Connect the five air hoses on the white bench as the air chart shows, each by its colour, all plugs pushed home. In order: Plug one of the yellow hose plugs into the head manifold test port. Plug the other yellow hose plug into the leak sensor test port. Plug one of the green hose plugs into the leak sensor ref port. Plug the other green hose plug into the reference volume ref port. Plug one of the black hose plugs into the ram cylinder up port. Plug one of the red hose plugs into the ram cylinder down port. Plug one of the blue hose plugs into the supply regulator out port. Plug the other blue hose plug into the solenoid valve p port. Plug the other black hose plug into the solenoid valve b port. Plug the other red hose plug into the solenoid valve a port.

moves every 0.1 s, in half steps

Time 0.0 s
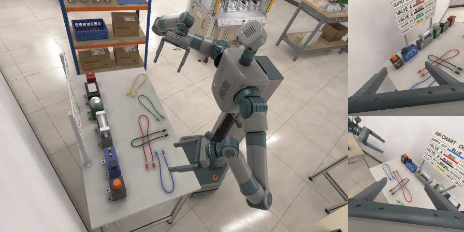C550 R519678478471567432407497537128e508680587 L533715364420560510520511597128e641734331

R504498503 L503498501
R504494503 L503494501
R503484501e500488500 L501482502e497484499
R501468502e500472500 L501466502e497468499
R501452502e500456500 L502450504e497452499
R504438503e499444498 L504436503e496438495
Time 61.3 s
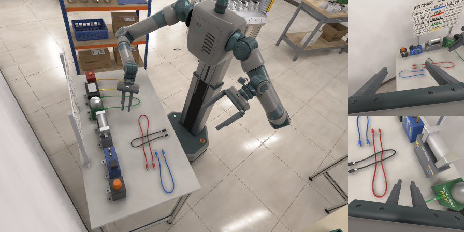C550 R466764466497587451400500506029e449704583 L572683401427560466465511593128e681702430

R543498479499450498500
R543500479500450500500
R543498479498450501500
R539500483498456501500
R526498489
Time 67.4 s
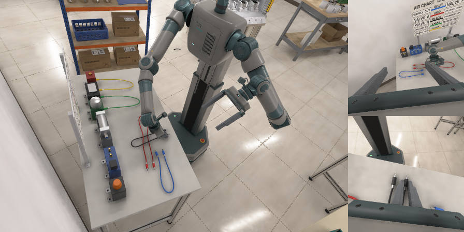C550 R534787442547586523544500410013e495701507 L572683401427560466465511593128e681702430

R492460511501502502493
R482426518500506500493
R474404524500514500500
R474416528499526498500
R478438524499538498500
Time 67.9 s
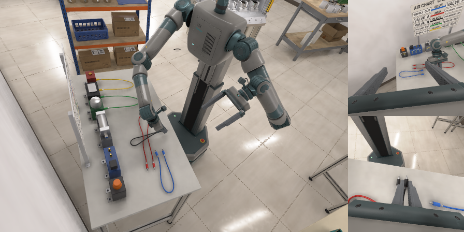C550 R530775444547586519538500407012e482697513 L572683401427560466465511593128e681702430

R485464519501544497500
R489478514501548497500
R490486512501550497500
R490488512499550498500
R490488512500550500500
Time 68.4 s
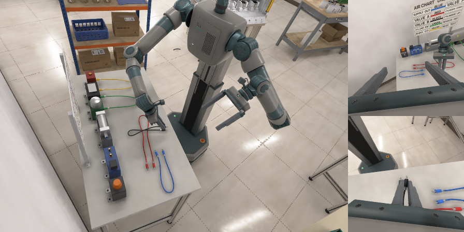C550 R528770447551586503506500400012e470699526 L572684401427560466465510593128e681702430

R490490512500550500500
R492492511500550500500
R492494511499550498500
R494494510499550498500
R492494511499550498500
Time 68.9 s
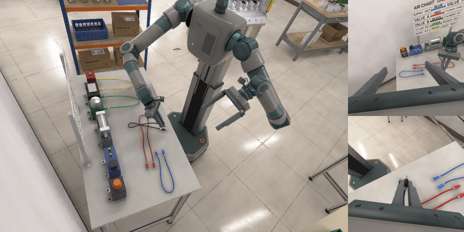C550 R526769448549586485471500404012e463702538 L572683401427560466465511593128e681702430

R491494509499550498500
R492496511500550500500
R494496510500550500500
R491496509500552500500
R493498508500552500500
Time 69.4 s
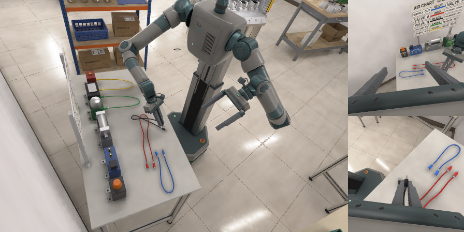C550 R524768450541586469440500420012e460705547 L572683401427560466465511593128e681702430

R491498509498552501500
R491498509498550501500
R492498511498550501500
R491498509500550500500
R491498509500550500500
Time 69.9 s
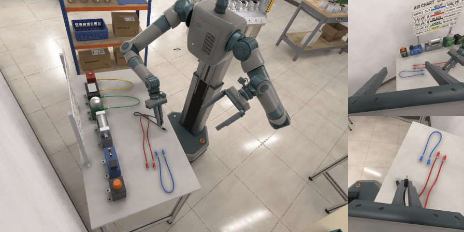C550 R523768451529586458418500443012e461712554 L572683401427560466465510593128e681702430

R490496507500552500500
R490498507500548500500
R494498505498536501500
R495498504
hold
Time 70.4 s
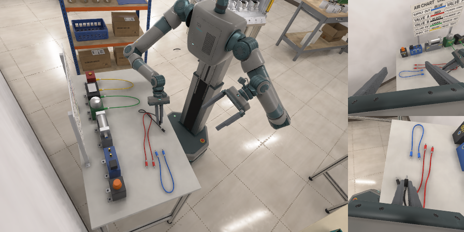C550 R521768452514586450404500472012e466718557 L572683401427560466465511593128e681702430

hold
hold
hold
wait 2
R498498505502516499500
R494498505501532497500
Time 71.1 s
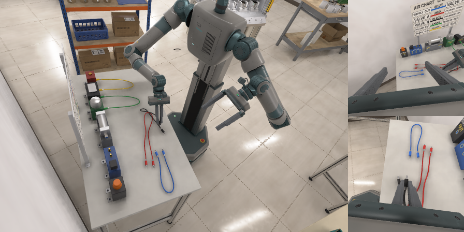C550 R521768452513586450403500475012e467719557 L572683401427560466465511593128e681702430

R492498506500544500500
R489498505500550500500
R490498507500550500500
R487498506500552500500
R489496505498552501500
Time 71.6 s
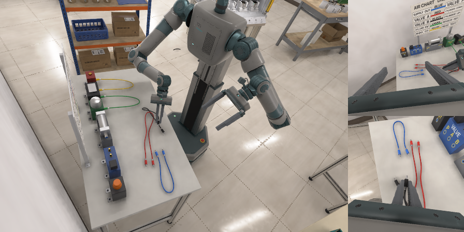C550 R519768453497586449400501507012e474726557 L572683401427560466465511593128e681702430

R487498504499552503500e546528480
R488498503501550502500e528506466
R486498503501550502500e503480452
R486498503500550500500e487462442
R481496503500550500500e485458438
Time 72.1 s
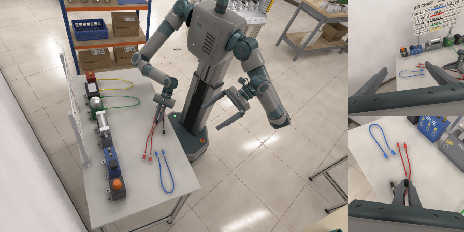C550 R516768453479586453409500541012e479726550 L572683401427560466465511593128e681702430

R478498500500550500500e495464440
R471496496500550500500e501470444
R450496484500550500500e492460444
R427494469500548500500e480442441
R405496451500544500500e466418434
